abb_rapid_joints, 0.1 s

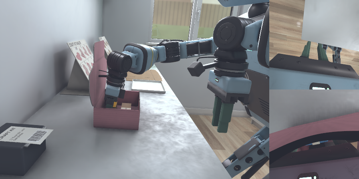R joints 110 -4 -87 47 72 -80 53, 647 20 24, 17 -1 -99, -2 -100 1, 94. L joints 149 78 -114 137 -83 89 -123, 352 331 141, 0 0 -100, 0 -100 0, 24. Torso joints 365. Base. Camera 573 792 343, -3 -96 -27, -100 1 6
T_ROB_R: MoveAbsJ [109.5,-4.3,-86.6,46.6,71.6,-80.2,53.2], vmax, fine, tool0;
T_ROB_R: g_MoveTo 94.3;
T_ROB_L: MoveAbsJ [149.4,78.2,-114.3,136.6,-82.6,89.0,-122.8], vmax, fine, tool0;
T_ROB_L: g_MoveTo 24.4;
Set_torso [365.2];
Set_base [0.0,0.0,0.0];

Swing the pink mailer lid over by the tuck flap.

T_ROB_R: MoveAbsJ [113.3,-3.0,-85.3,49.8,73.5,-84.0,54.3], vmax, fine, tool0;
